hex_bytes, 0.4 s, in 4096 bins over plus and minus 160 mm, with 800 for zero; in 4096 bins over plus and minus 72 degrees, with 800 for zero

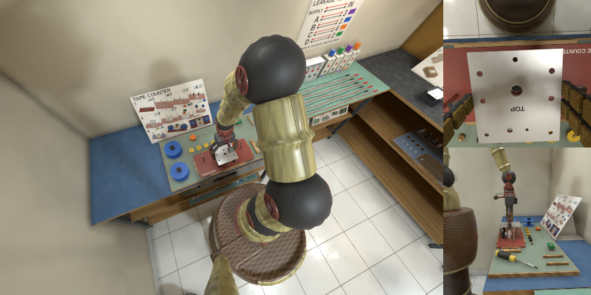R 16 825 433, 0 100 0, -92 0 -38, 115. Camera 1728, 0 87 49, 100 0 0

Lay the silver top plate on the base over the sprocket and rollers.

8077FF88B80080280E338
